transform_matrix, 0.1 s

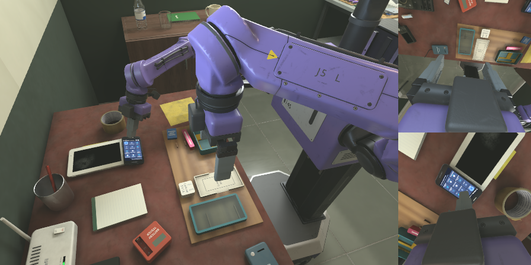R 671 -123 68, 30 24 -92, 75 -65 8, 0. L 480 211 302, 0 0 -100, 0 -100 0, 94. Base. Camera 577 484 643, -17 -69 -71, -97 23 1
right matrix: 0.585 0.752 0.303 0.671 0.718 -0.654 0.238 -0.123 0.378 0.078 -0.923 0.068; gripper: 0.000
left matrix: 1.000 0.000 0.001 0.480 0.000 -1.000 0.000 0.211 0.001 0.000 -1.000 0.302; gripper: 0.094
base: 0.000 0.000 0.000

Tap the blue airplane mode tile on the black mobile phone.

right matrix: 0.588 0.753 0.295 0.682 0.718 -0.654 0.238 -0.117 0.372 0.072 -0.925 0.039
left matrix: 1.000 0.000 0.000 0.481 0.000 -1.000 0.000 0.211 0.000 0.000 -1.000 0.301
